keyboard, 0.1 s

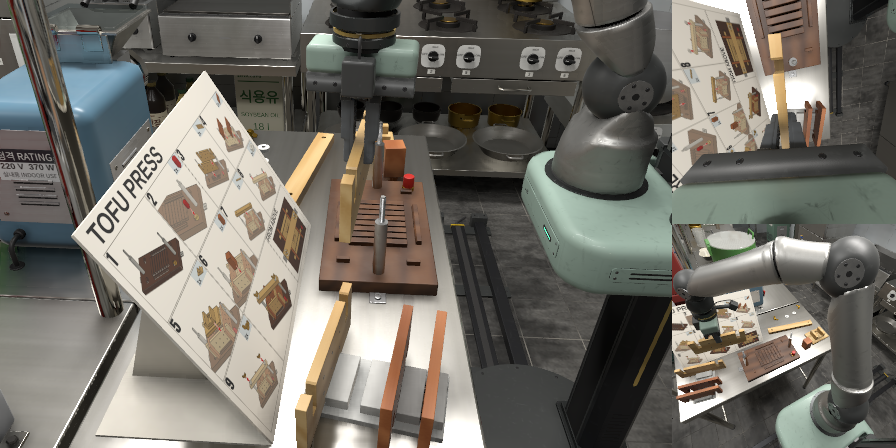R 30 275 570, 0 100 -1, 99 0 -16, 11. Camera 522, 1 55 84, 100 -1 0

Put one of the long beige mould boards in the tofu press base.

> a1 f1 w23 x11
